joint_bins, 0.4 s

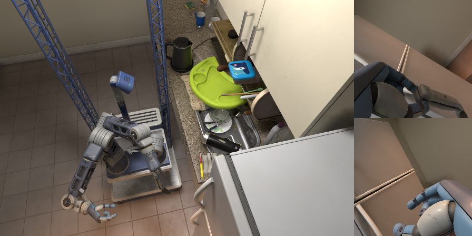R joints -39 11 -73 113 -77 -96 142, 622 -104 1072, -3 100 -8, 98 5 21, 17, tips 12 18 104, 13 60 106, 5 36 62, -9 34 55. L joints 73 -45 27 104 -130 -62 143, 524 120 1131, 38 18 -91, -91 -13 -40, 7, tips 12 -25 104, 13 -52 105, 6 -38 53, -9 -36 47. Torso joints 271. Camera 938 139 2238, -53 11 -84, 22 98 -1

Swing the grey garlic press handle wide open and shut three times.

128 128 128 128 128 128 128 55 128 128 128 128 128 128 128 128 128 128 128 128 116 160 166 109 104 126 163 0 128 128 128 128 128 128 128 128 128 128 128 128 127
